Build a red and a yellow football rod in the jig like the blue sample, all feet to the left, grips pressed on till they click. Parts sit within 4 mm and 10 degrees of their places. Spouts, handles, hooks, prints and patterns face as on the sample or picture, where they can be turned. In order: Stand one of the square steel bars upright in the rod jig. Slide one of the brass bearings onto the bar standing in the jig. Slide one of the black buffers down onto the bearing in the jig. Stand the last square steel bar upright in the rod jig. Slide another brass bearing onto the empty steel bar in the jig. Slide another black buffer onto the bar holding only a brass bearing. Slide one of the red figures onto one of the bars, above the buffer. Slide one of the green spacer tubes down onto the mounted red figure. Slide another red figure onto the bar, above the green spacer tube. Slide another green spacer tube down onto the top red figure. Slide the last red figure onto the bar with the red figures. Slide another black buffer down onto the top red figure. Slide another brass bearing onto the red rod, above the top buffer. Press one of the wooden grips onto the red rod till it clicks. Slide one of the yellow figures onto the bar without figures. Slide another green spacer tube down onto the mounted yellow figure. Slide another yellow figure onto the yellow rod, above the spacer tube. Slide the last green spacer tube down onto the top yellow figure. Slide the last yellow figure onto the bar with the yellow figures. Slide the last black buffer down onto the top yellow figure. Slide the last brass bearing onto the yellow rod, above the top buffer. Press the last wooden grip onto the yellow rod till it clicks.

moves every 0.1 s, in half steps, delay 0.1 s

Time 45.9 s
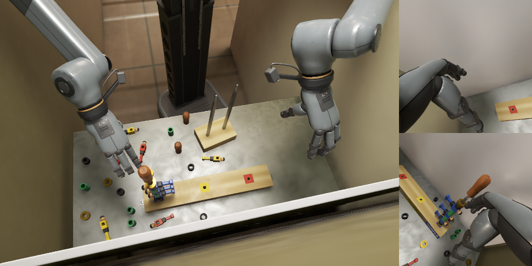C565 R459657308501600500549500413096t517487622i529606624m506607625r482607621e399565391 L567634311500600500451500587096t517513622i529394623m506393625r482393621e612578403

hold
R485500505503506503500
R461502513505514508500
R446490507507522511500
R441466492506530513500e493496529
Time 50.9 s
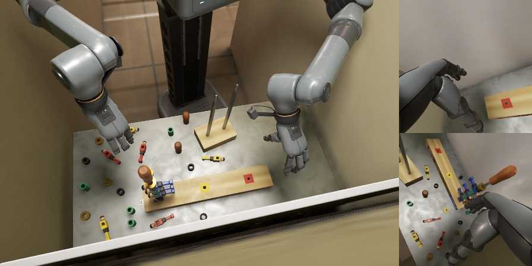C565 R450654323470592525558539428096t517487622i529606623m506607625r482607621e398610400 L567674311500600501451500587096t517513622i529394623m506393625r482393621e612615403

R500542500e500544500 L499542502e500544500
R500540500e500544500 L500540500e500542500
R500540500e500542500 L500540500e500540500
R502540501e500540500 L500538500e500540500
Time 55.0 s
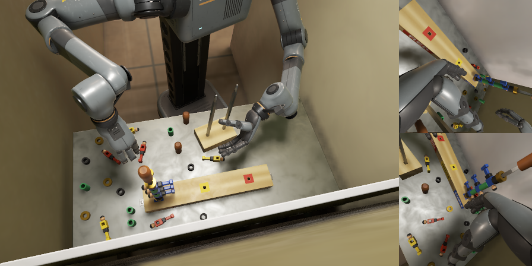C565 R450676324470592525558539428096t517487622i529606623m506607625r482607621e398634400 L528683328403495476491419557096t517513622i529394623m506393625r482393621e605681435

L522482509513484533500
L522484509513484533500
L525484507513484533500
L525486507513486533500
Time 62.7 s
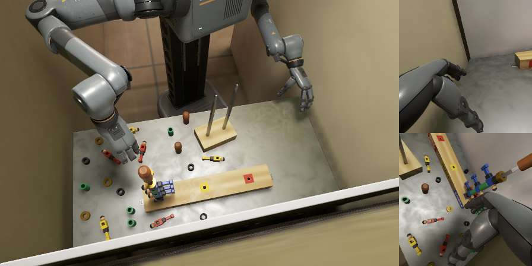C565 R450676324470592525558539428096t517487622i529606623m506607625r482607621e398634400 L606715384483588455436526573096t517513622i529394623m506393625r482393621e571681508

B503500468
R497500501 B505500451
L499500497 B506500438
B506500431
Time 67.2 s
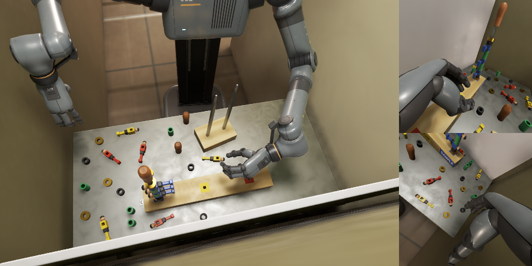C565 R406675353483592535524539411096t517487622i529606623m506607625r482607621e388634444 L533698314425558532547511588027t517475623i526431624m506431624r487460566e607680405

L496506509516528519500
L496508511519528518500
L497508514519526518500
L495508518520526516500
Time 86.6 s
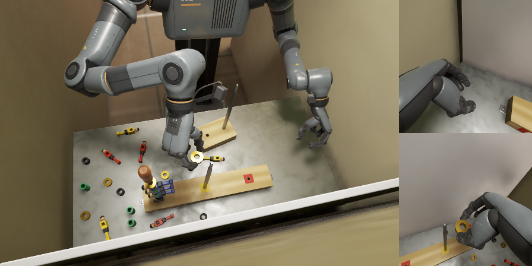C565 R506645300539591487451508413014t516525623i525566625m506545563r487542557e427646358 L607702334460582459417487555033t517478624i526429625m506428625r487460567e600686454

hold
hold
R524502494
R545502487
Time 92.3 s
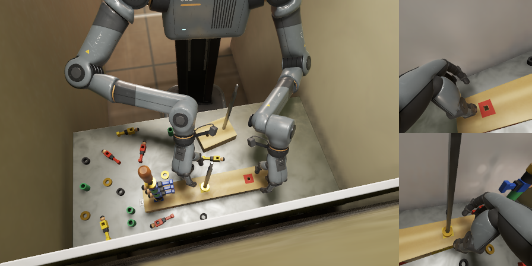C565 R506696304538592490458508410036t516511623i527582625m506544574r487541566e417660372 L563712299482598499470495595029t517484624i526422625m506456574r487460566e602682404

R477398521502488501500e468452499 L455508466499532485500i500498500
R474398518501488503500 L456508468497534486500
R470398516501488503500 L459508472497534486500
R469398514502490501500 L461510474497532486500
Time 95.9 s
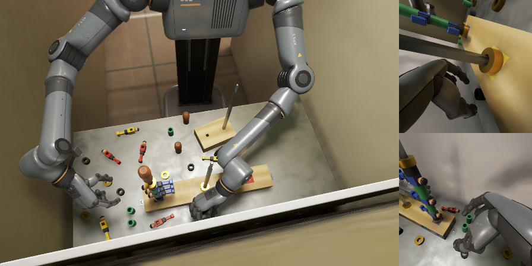C565 R440697288550582527532511406036t516511623i527582625m506544575r487541566e403658387 L514729272501582443598511519029t517485624i526423625m506456575r487460567e586661371

L500524500t500496500i500505500
L499516502i500505500
L500508500t500496500i500505500
L500504500t500496500i500505500
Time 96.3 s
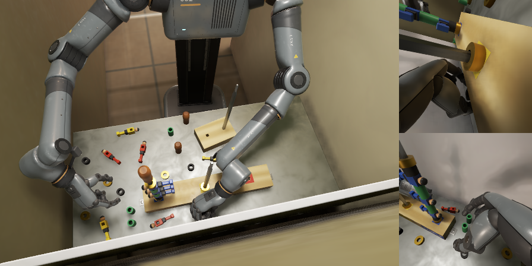C565 R440697288550582527532511406036t516511623i527582625m506544575r487541566e403658387 L514734272501582443598512519021t517480624i526429625m506456575r487460567e584662371

L500502500t500496500i500505500
Lt500496500i500505500
Lt500496500i500505500
Lt500495500i500505500
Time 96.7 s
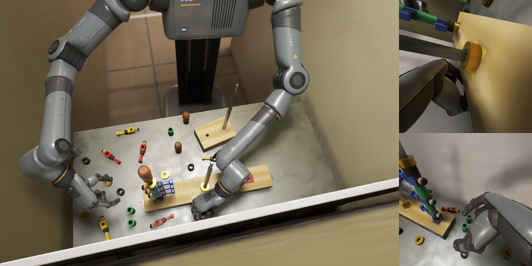C565 R440697288550582527532511406036t516511623i527582625m506544575r487541566e403658387 L514735272501582443598511519014t517475624i525435625m506456575r487460567e583663371

L500498500t500497499i500503499
L500494500t501491498i500508497m500500498r500500498
L500488500t502486496i499514495m500500497r500500497
L500476500t502485496i499515495
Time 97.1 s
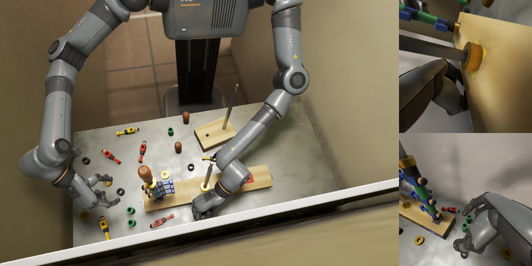C565 R440697288550582527532511406036t516511623i527582625m506544575r487541566e403658387 L514734272501582443598511519011t517474624i525437625m506456575r487460567e584662371

L502464501t502485496i499515495m500500497r500500497
L506446500500498500500i499515495m500500497r500500497
L511432500500494500500m500500497
L518416498500490500500m500500497r500500497
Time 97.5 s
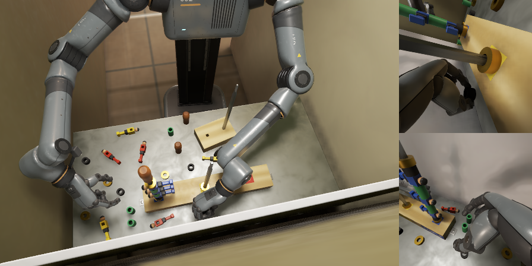C565 R440697288550582527532511406036t516511623i527582625m506544575r487541566e403658387 L514727272502582443597511519009t516472623i525437625m506456571r487460563e587661371

L523406500500486500500
L528402500500480500500m500500497r500500497
L528402500500478500500
L525400501502476501500m500500497r500499498
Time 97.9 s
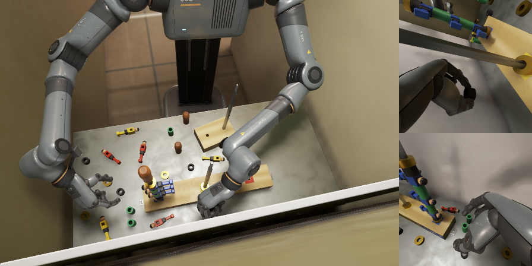C565 R440697288550582527532511406036t516511623i527582625m506544575r487541566e403658387 L519707272508582444595511530009t516472623i525437625m506456568r487460560e595660373

L520398503504474501500
L515398506504470500500
L508398507504470500500m500499498r500499499
L501400513506468502500e493468478
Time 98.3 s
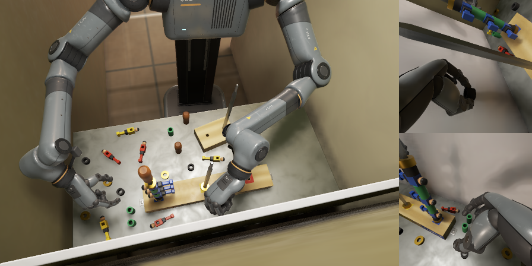C565 R440697288550582527532511406036t516511623i527582625m506544575r487541566e403658387 L525685273518583448587511548009t516472623i525437625m506456565r487459558e599656372

L497398518506468502500
L495402526504470501500
L489404534500472500500
L487410546497476497500
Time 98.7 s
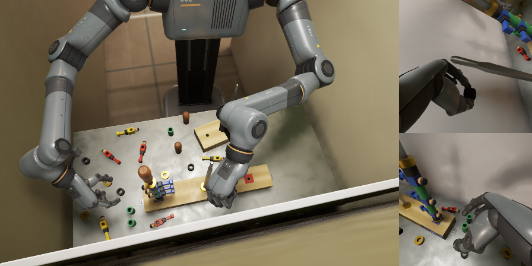C565 R440697288550582527532511406036t516511623i527582625m506544575r487541566e403658387 L525664277528585456574510567010t516472623i525437625m506455563r487458557e597649368

L486418554496482494500
L481440555496488494500t504485496r500499499
L480462548495492496500
L487484527497496497500
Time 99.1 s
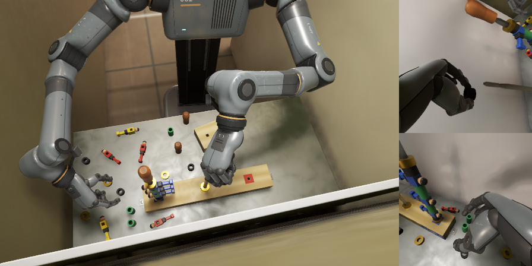C565 R440697288550582527532511406036t516511623i527582625m506544575r487541566e403658387 L522647287536583458564511576010t516472623i525437625m506455563r486458557e593644364

L496496509
hold
hold
L484502520
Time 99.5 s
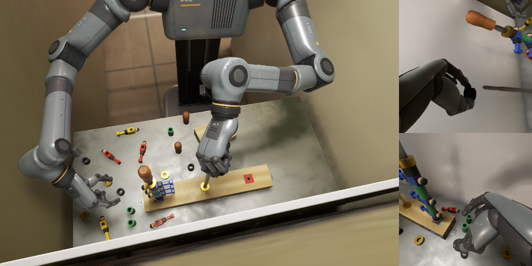C565 R440697288550582527532511406036t516511623i527582625m506544575r487541566e403658387 L520644291538582458562511577010t517472623i525437625m506455563r486457556e592644364

L469504537497500501500
L473504532
L485506516
L496514505
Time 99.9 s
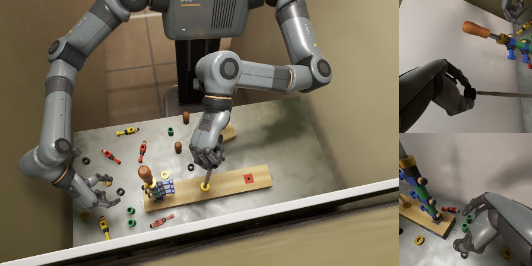C565 R440697288550582527532511406036t516511623i527582625m506544575r487541566e403658387 L516645296538582456562512577010t517472623i525437625m506455563r486457556e590645363

L500520500
L502524501
L502526501501500503500
L503520499511500511500
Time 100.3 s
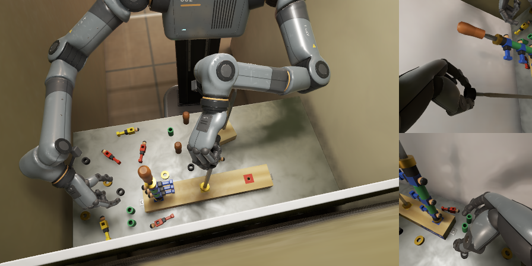C565 R440697288550582527532511406036t516511623i527582625m506544575r487541566e403658387 L515649297538582457562512577010t517472623i525437625m506455563r486457556e591647364

L504510495523502519500
L504502495528502523500e503504503
L504498495529500526500
L504496495527500525500
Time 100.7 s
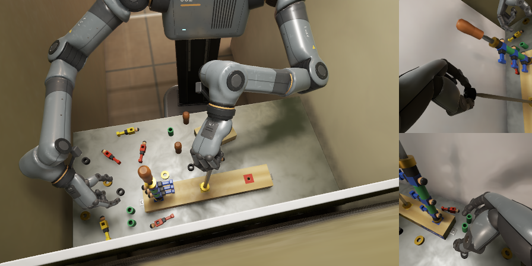C565 R440697288550582527532511406036t516511623i527582625m506544575r487541566e403658387 L515652297527591468562509578010t517472623i525437625m506455563r486457556e591649365

L504500495528500523500
L506500496528500523500
L507500494528500523500
L507500494528502523500
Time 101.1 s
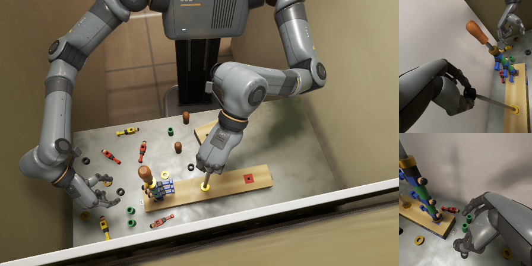C565 R440697288550582527532511406036t516511623i527582625m506544575r487541566e403658387 L516652296510599488560504580010t517472623i525437625m506455563r486457556e590650366

L504502495527502525500
L504510495527500525500
L504520495528500523500
L504534495528500523500
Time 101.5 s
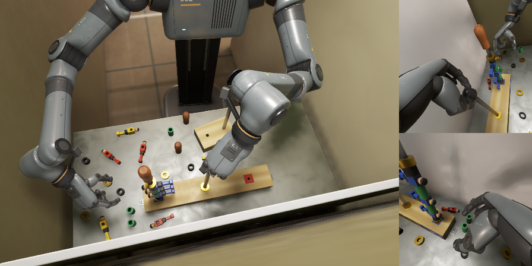C565 R440697288550582527532511406036t516511623i527582625m506544575r487541566e403658387 L516653296491599508560499580010t517472623i525437625m506455563r486457556e589652366

L504544495528500523500
L506538496528500523500
L506524496528500523500
L504512495527500525500
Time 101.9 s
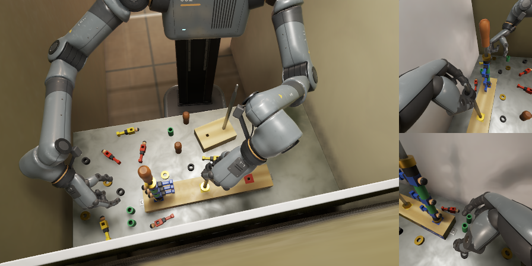C565 R440697288550582527532511406036t516511623i527582625m506544575r487541566e403658387 L516661296474592529561493579010t517472623i525438625m506455563r486457556e587656368

L503512497524500522500
L502542501505500504500
L499578502486500486500
L499596504484500485500
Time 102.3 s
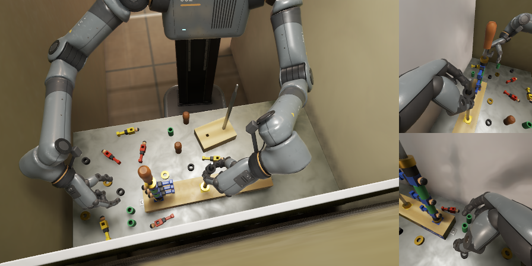C565 R440697288550582527532511406036t516511623i527582625m506544575r487541566e403658387 L516666295463583541563490577009t516472623i525438625m506455563r486457556e586658369

L499600502490500492500
L500602500
L500602500
L500602500
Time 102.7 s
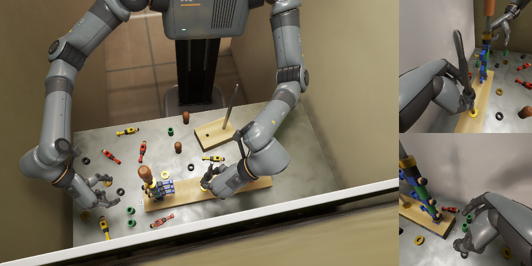C565 R440697288550582527532511406036t516511623i527582625m506544575r487541566e403658387 L516687296469589534562491578009t516472623i525438625m506455563r486457556e586666374

L500602500
L499602502
L500596500
L500572500
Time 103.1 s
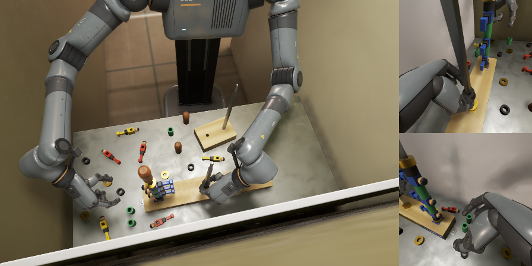C565 R440697288550582527532511406036t516511623i527582625m506544575r487541566e403658387 L516709296469589534562491578009t516472623i525438625m506455563r486457556e584672379

L500540500t504486496i498516494
L502516501
hold
hold
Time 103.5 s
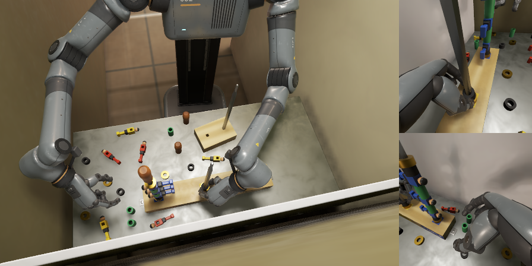C565 R440697288550582527532511406036t516511623i527582625m506544575r487541566e403658387 L516720296469589534562491578010t517472623i525438625m506455563r486457556e582674380

hold
hold
Rt500499500i500501500m500500501
Rt500494501i501507501m500501512
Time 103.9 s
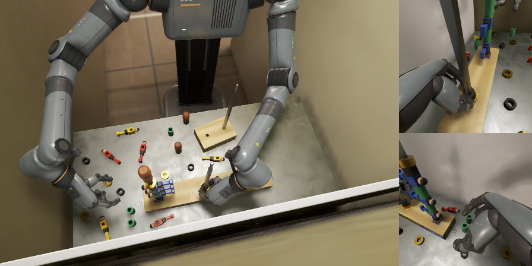C565 R440697288550582527532511406036t516511623i527582625m506544575r487541566e403658387 L516720296469589534562491578010t517472623i525438625m506455563r486457556e582674380

Rt500486501i501514501m500515535
Rt500481499i502521499m500537546
Rt501483497i501514498m500558536
Rt501489498i501510498m500545517
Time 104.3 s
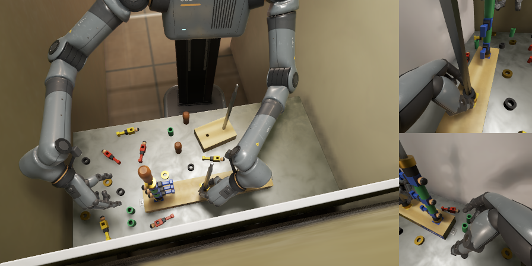C565 R440697288550582527532511406062t516498624i528596626m506556608r487541566e403658387 L516720296469589534562491578010t517472623i525438625m506455563r486457556e582674380

Rm500527502
Rm500512499
hold
R513500511501500496500t500505501i499491501m500493500 Lt501493499i499508498
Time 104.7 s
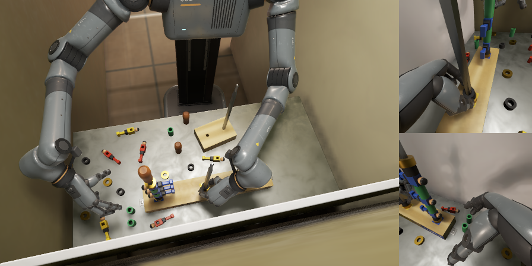C565 R440697288550582527532511406096t517487622i529606624m506603625r487541566e403658387 L516720296469589534562491578010t517472623i525438625m506455563r486457556e582674380

R534502528502500488500t500510502i499485501m500488500 L500500500t501500500i500501500
R558504545503502482500t500515502i499486501m500488500 L499502502t500501500i500499500
R572504557505502476500t499515501i499488500m500489500 Lt500501500i500498500
R578506564505502474500t500512500i499488500m500488500 L500500500t500502500i500498500
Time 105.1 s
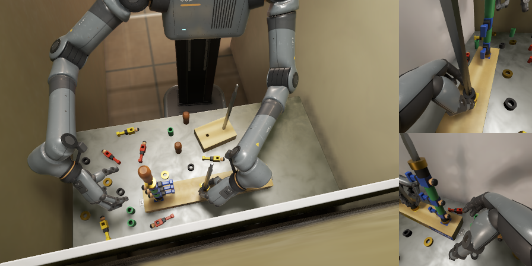C565 R447697293556578528532510406081t517496624i528592625m506595625r487541566e402661392 L516720296469589534562491578012t517474623i525436625m506455563r486457556e582674380

R580506565505502474500t500510500i499489500m500488500 L501498498t500502500i500497500
R580506567506502472500t500511500i499488500m500488500e501526554 L504492495t500508500i501491500m500501504r500502504
R578506566506502472500t500511500i499490500m500488500 L511484489t500512500i501486500m500502507r500503506
R578506566504502472500t500509500i500495500m500495500 L518480486500494500500t500510500m500502508r500502507
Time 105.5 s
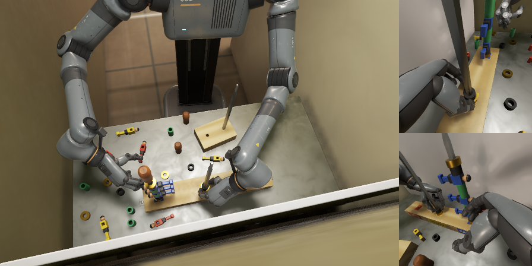C565 R465698307570565530532508406053t517510624i526579625m506581625r487541566e402667404 L516720295469589534562491578017t517477623i525432625m506455564r486457557e582673379

R580506565504500472500t500508500i500496500m500495500 L526482488502482501500m500500507r500501506
R581506563505500470500t500501500i500497500 L535488498502472501500m500499505r500500505
R583506564505500470500t500505499i500494499m500494499r500500498 L542490507501468503500
R582506565505500470500t500500499i500499500m500499500r500500501 L546490513501466503500
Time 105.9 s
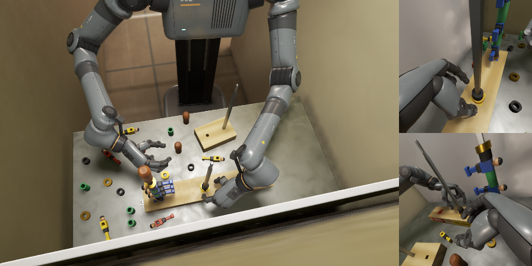C565 R482699321582547531533505406036t517520624i526572625m506573625r487541566e406674415 L522716293465588531552491585031t517486623i526421625m506457573r487460565e585674381

R582506565504500472500t500502500i500501500r500500501 L549490517501464503500m500500501
R583506564504500472500 L550492521501464503500
R583506564504498472500 L553494524503464503500
R584506562504496472500i500501500 L555494525503464503500
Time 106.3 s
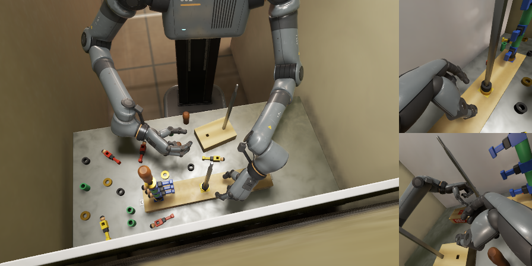C565 R500699335591527532533501406033t517522624i526571625m506572625r487541567e413681425 L532714296457588521528491595032t517487623i527421625m506456575r487460566e592681393

R586506561504496472500 L558494526501466503500
R581506552504498474500 L561492530501466503500
R569504539502498477500 L564492533502466505500
R546502524502498484500 L567492536502466505500e520514565
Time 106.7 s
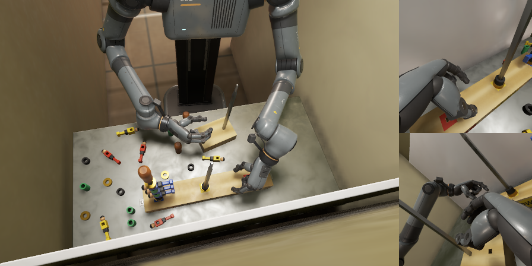C565 R518700348593507535535497406033t517522624i526572625m506572625r487541567e424688433 L544712302450586510502490599032t517487623i527421625m506456575r487460566e597686406

R520502510 L571492538500464504500e519512569
L575490539500464504500
L576488542500466504500
L578486542500466504500
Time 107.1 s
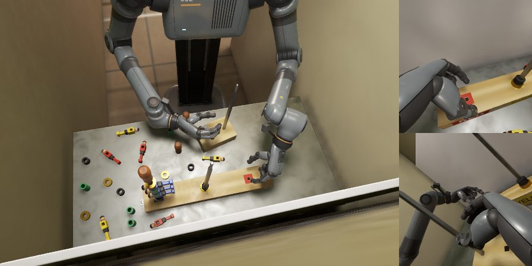C565 R524700351593500536536495407033t517522624i526572625m506572625r487541567e429690435 L560710309446584496476489596032t517487623i527421625m506456575r487460566e600689421

L580486543501466503500
L578486542502464501500
L576486542500464500500
L574486541500466500500
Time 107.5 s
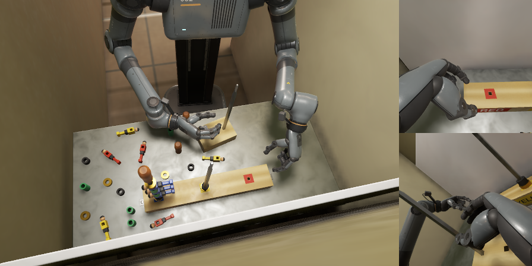C565 R524700351593500536536495407033t517522624i526572625m506572625r487541567e429690435 L577707318447583482451488587032t517487623i527421625m506456575r487460566e600690435

L576486542500466500500
L576486542499464502500
L576486542499464502500
L569488539502468501500
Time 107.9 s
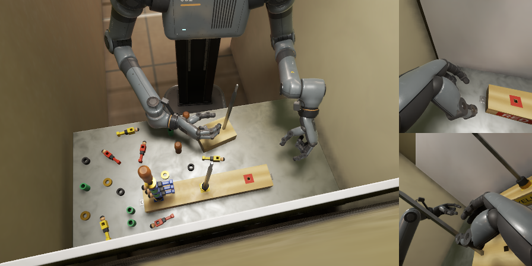C565 R524700351593500536536495407033t517522624i526572625m506572625r487541567e429690435 L594704327453583468430488571032t517487623i527421625m506456575r487460566e597690446

L556492532500472500500
L537494521500482500500
L516498508500492500500
L504500501
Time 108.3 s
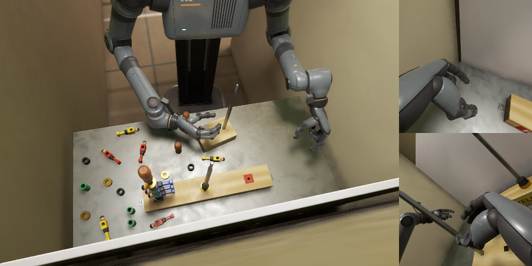C565 R524700351593500536536495407033t517522624i526572625m506572625r487541567e429690435 L606702334460582460418487555032t517487623i527420625m506456575r487460566e594690452

hold
hold
R518500505498496499500t500506500i500495500m500495500
R536500512498492499500
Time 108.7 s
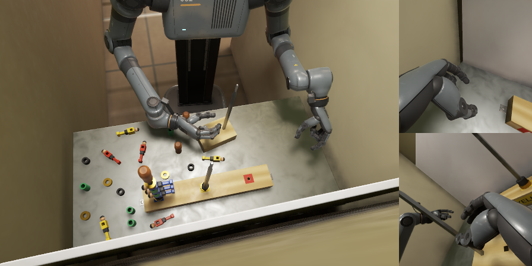C565 R524700351593500536536495407033t517522624i526572625m506572625r487541567e429690435 L607702334461582459417487555032t517487623i527420625m506456575r487460566e593690452

R542500514500492500500i500495500m500495500
R538500512502492501500t500505500i500495500m500495500
R529500509500494500500t500504500i500495500m500495500
R519500505t500504500i500495500m500495500
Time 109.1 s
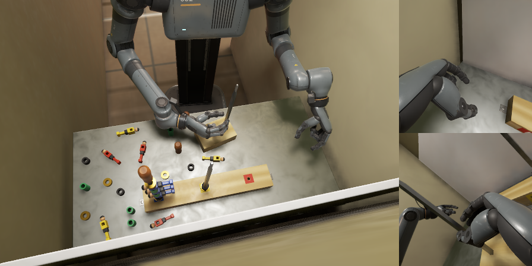C565 R532700354591500542542495409020t517529624i525565625m506565625r487541567e431691432 L607702334461582459417487555032t517487623i527420625m506456575r487460566e593690452

R512500502500498500500t500505500i499495500m500495500
R506500502t500505500i499495500m500495500
R502500501t500505500i499494500m500495500
Rt500505500i500496500m500495500
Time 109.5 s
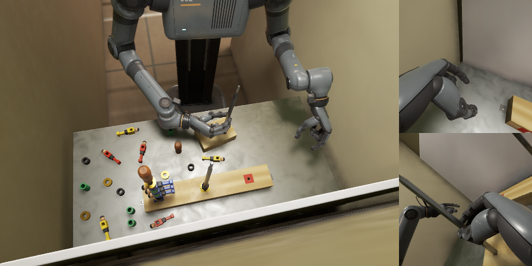C565 R535700355590500543543495410009t517534624i525559625m506559625r487541567e432692430 L607702334461582459417487555032t517487623i527420625m506456575r487460566e593690452

Rt500501500i500500499m500494500
Rt500506498i500496499m500498499
Rt501514495i499492497m500495497r500500498
Rt502522492i499489497m500493495r500500497
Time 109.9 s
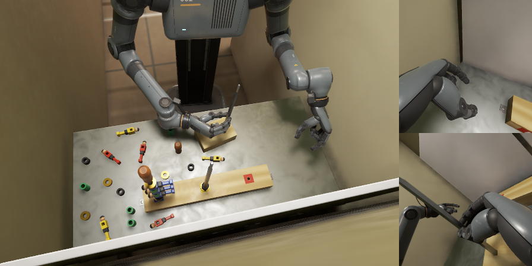C565 R535700355590500543543495410006t517534624i524557625m506556625r487541567e432692430 L607702334461582459417487555032t517487623i527420625m506456575r487460566e593690452

Rt502523491i499488496m500491495
Rm500490495r500500497
R500496500r500500497
R500492500
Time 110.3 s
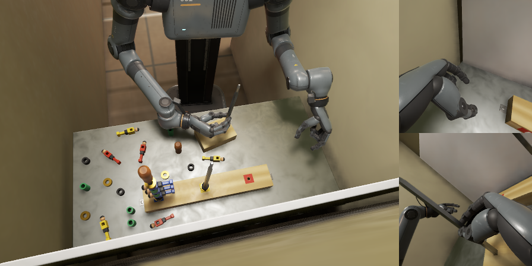C565 R535700355590500543543495410004t517536624i524557625m506556624r487541563e432692431 L607702334461582459417487555032t517487623i527420625m506456575r487460566e593690452

R500484500i499488495r500500497
R500474500
R500462500
R500454500t504522491r500501497
